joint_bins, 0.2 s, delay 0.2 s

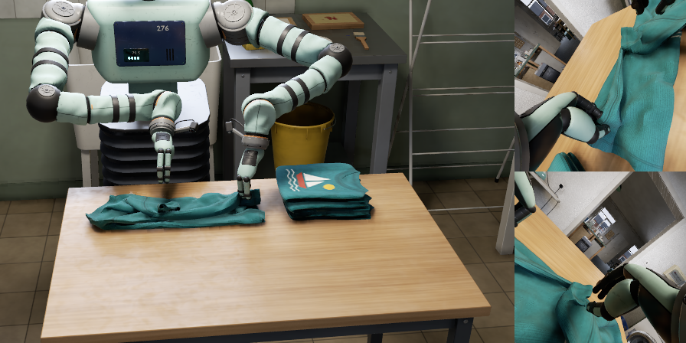R joints 74 21 -84 110 57 -134 154, 465 27 92, 40 -5 -91, 91 -9 41, 15, tips 12 25 104, 18 53 105, 3 53 106. L joints 57 68 -64 114 74 -68 63, 475 224 46, -16 6 -98, -92 34 17, 0, tips 13 -36 103, 18 -47 105, 3 -45 104. Torso joints 239. Base. Camera 2079 33 941, -88 12 -46, 12 99 2

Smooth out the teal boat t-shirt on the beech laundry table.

116 117 135 117 125 112 133 73 128 127 128 128 129 128 128 128 128 128 128 128 128 128 128 128 0 128 128 128 128 128 128 128 128 128 128 128 128 128
